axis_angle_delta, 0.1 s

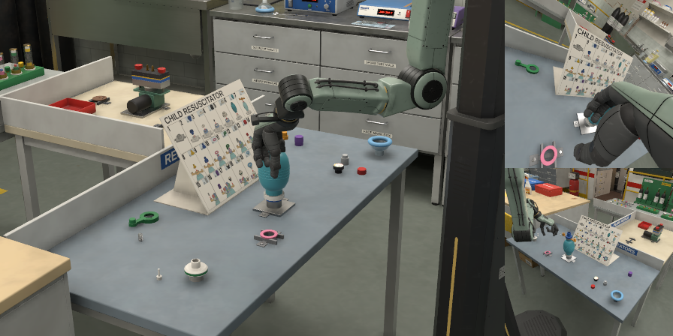R 336 303 198, 1 0 -100, 92 -39 1, 54, tips 19 19 149, 31 92 150, 8 93 150, -13 48 80. Base. Camera -1031 1616 994, 68 -62 -39, -68 -73 -2

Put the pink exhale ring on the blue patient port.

position: -0.8 0.9 -2.9; rotation: 0.01 0.04 -1.00 15.3; gripper: 5.4; thumb: 0.0 0.0 0.0; index: 0.0 -0.1 0.0; middle: 0.0 0.0 0.0; ring: 0.0 0.0 0.0
base: 0.0 0.0 0.0
